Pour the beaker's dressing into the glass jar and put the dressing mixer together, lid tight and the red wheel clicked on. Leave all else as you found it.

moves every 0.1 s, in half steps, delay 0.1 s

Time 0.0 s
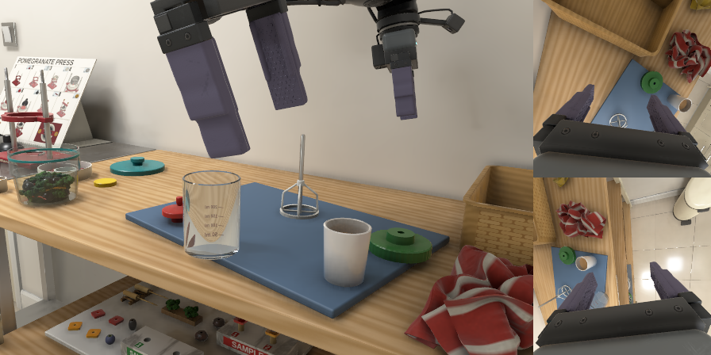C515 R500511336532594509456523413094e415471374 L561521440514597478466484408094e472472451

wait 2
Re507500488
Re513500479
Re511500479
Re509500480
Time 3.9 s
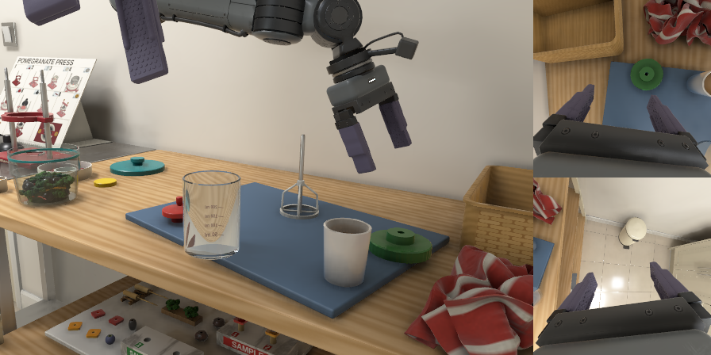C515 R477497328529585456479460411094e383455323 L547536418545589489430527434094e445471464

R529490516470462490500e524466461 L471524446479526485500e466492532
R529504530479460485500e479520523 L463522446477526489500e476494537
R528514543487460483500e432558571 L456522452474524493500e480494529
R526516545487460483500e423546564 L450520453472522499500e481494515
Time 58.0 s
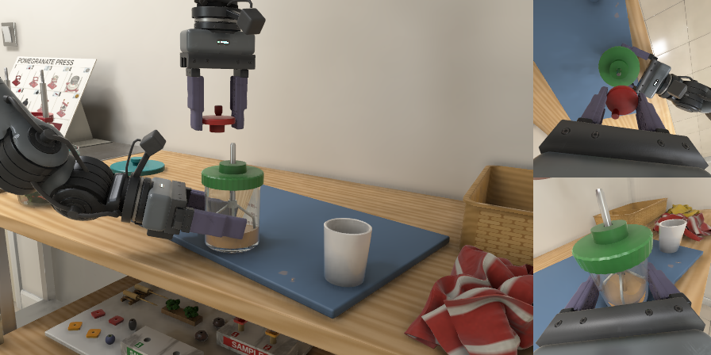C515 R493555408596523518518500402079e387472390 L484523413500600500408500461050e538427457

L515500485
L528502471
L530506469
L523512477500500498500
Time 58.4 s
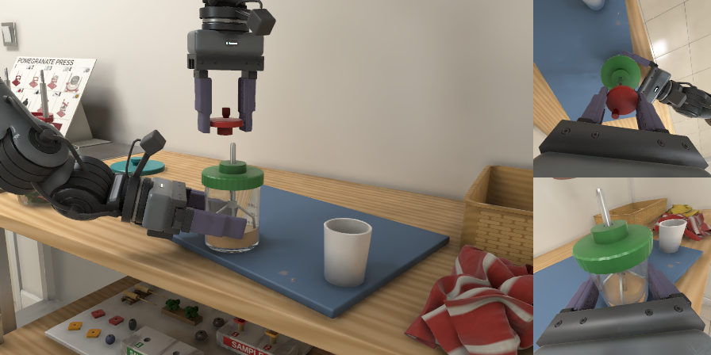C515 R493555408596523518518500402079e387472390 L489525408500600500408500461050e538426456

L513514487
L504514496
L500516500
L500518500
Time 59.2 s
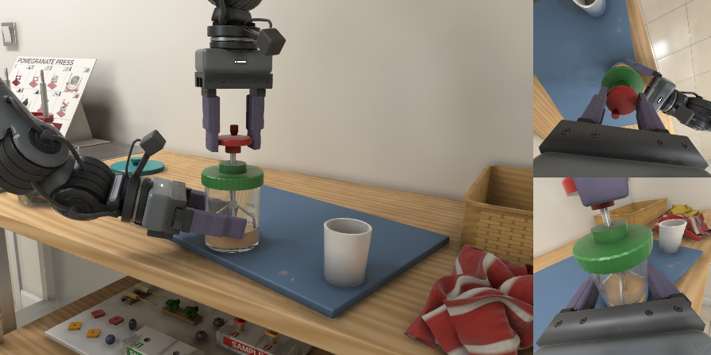C515 R493555408596523518518500402079e387471390 L491530407501600500408500461051e537428455

L498530502
L498524502
L498510502
L498500502
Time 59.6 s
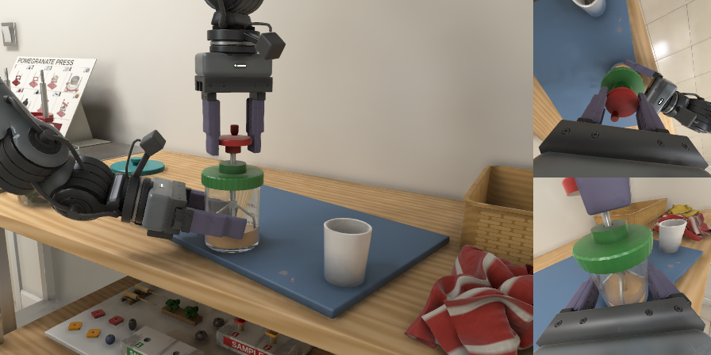C515 R493555407596523518518500402079e387472390 L491531407501600500408501461050e537429455

L498488502
L500480502
hold
L500496500
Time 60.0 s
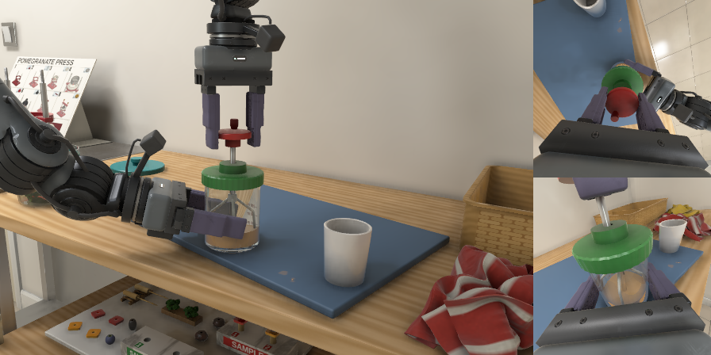C515 R493555408596523518518500402079e387472390 L490528407501600500408501461050e537428455

hold
hold
L500504500
L500510500
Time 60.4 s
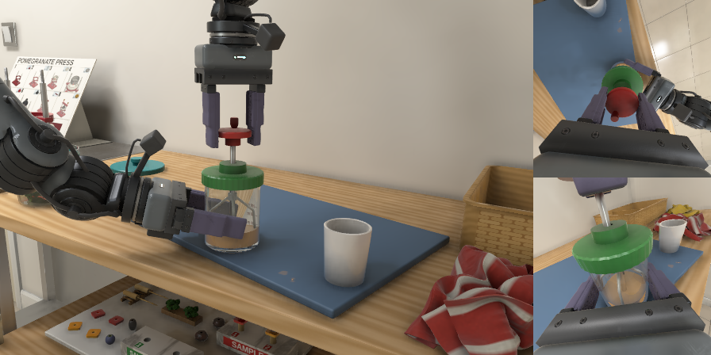C515 R493555408596523518518500402079e387472390 L490528407501600500408501461050e537428455

L500512500
R500500500500500500515 L500510500500500500534
L500506500
hold
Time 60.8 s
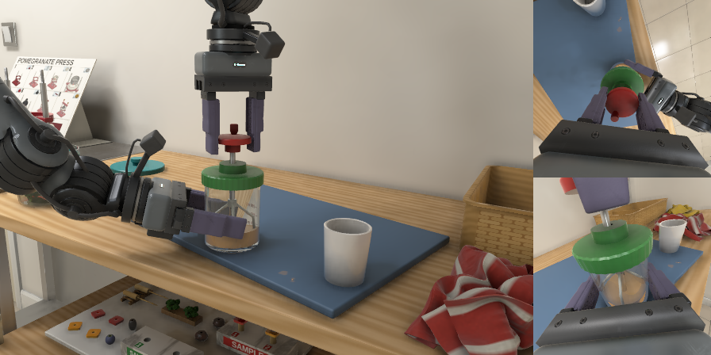C515 R493555408596523518518500402079e387472390 L490531407501600500408501461050e537429455

hold
hold
R500500500
R496500500 L500496500
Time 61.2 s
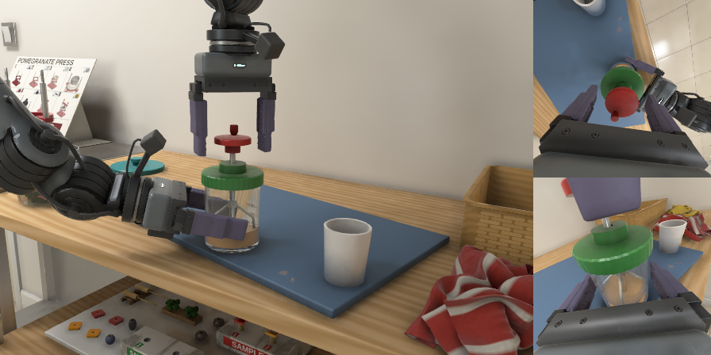C515 R493555408596523518518500402094e387472390 L490531407501600500408501461084e537429455

R478496497 L500478500
R456490492 L504458502
R439482487 L524444505
R431474486e409490509 L550436511
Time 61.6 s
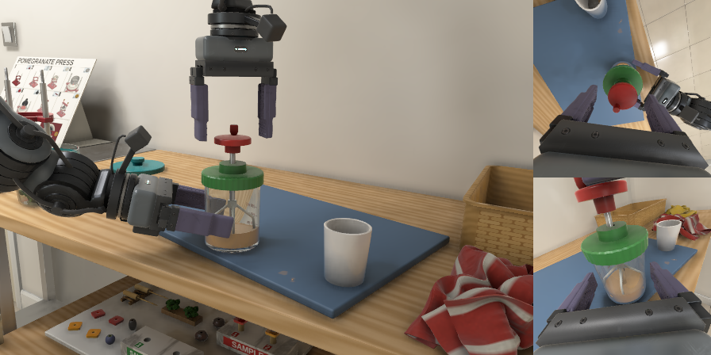C515 R484553406596524518518500402094e376471392 L493522407501600499408500461084e539424457

R431460486e401482511 L571446516
R433446486e401474517 L583462518
R437440489e409468517 L581470516
R444442489 L573474514
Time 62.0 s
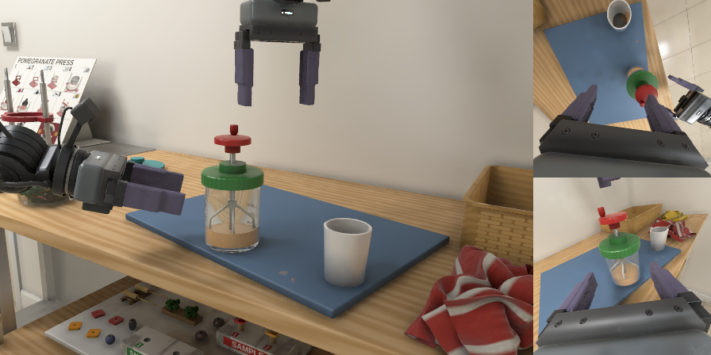C515 R468540403595524518518500402094e354466396 L512511411501600500408500461084e544414468

R460458492 L552482511
R478476495 L528490507
R490490497 L512494501
L504498500500500500500
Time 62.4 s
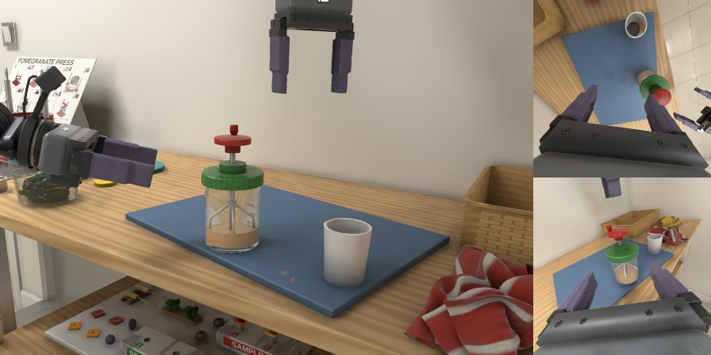C515 R463535402596524518518500402094e346462397 L517509412501600500408500461084e545411473

hold
R502500500
hold
hold
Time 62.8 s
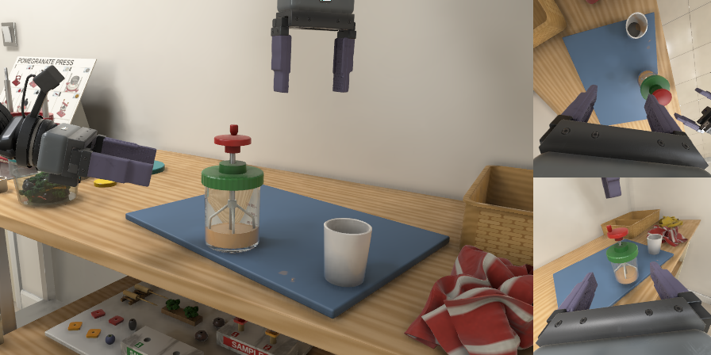C515 R463535402596523518518500402094e346462397 L517509412501600500408500461084e545411473

hold
L498500500
hold
hold
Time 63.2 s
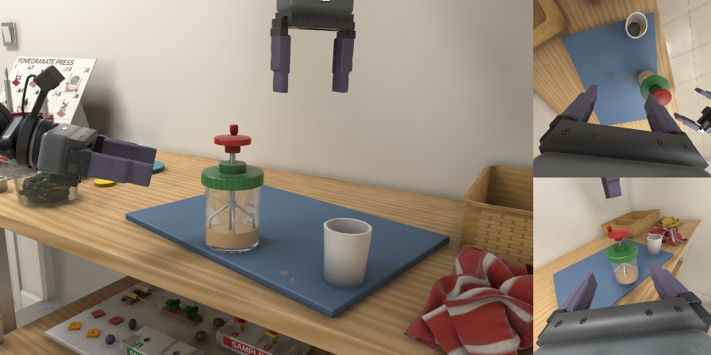C515 R463535402596523518518500402094e346462397 L517509412501600500408500461084e545411473

hold
hold
hold
hold
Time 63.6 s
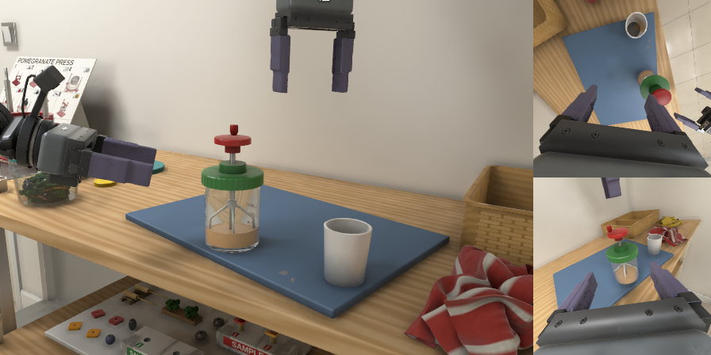C515 R463535402596523518518500402094e346462397 L517509412501600500408500461084e545411473

hold
hold
hold
hold
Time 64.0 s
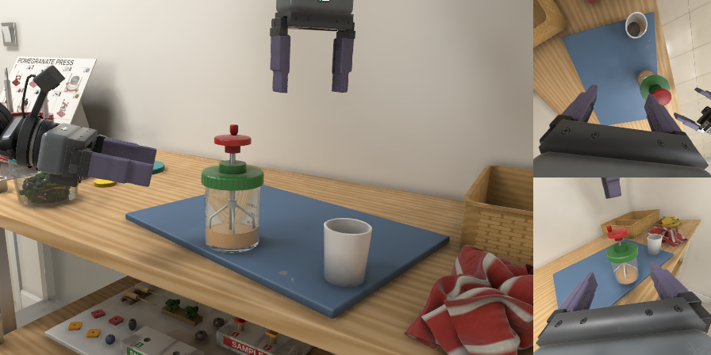C515 R463535402596523518518500402094e346462397 L517509412501600500408500461084e545411473

hold
hold
hold
hold
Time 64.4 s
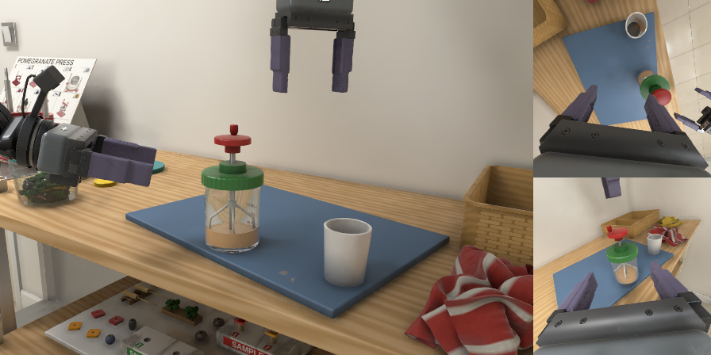C515 R463535402596523518518500402094e346462397 L517509412501600500408500461084e545411473

hold
hold
hold
hold
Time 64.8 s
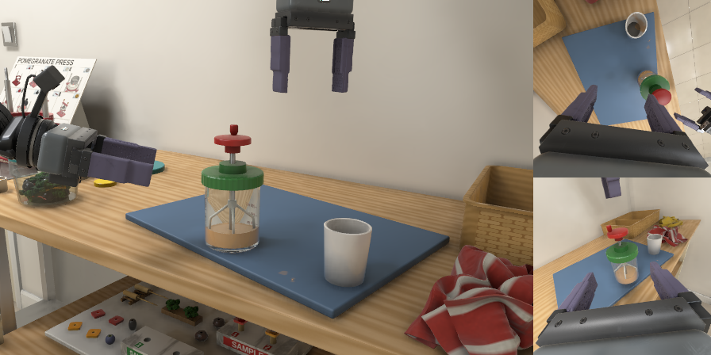C515 R463535402596523518518500402094e346462397 L517509412501600500408500461084e545411473

done
